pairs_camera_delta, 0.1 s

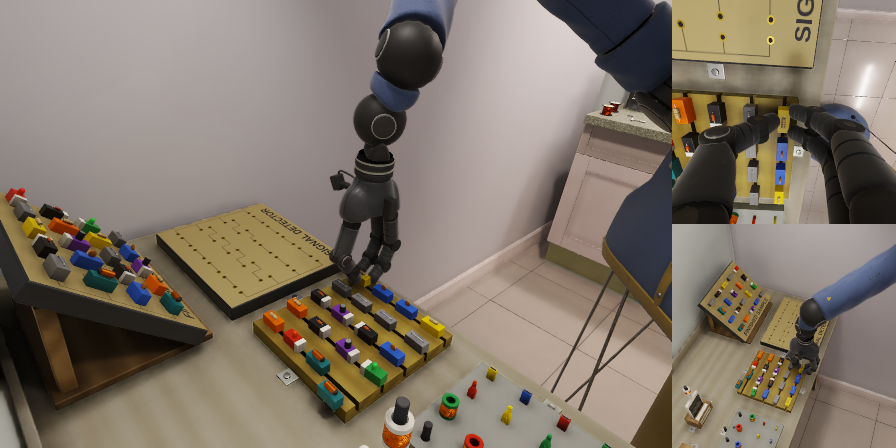R 45 81 774, -7 88 47, 75 -26 61, 9, tips 0 -17 175, 15 15 178, -15 15 178. Base. Camera 1261, 7 -88 -47

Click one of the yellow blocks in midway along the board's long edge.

position x=+1 y=-15 z=-8 rotation rx=+0.0 ry=+0.0 rz=+0.1 grip=-9 thumb thumb_x=+0 thumb_y=+38 thumb_z=-24 index index_x=+0 index_y=-30 index_z=-16 middle middle_x=+0 middle_y=-31 middle_z=-16 | base forward=+0 left=+0 turn_left=+0.0
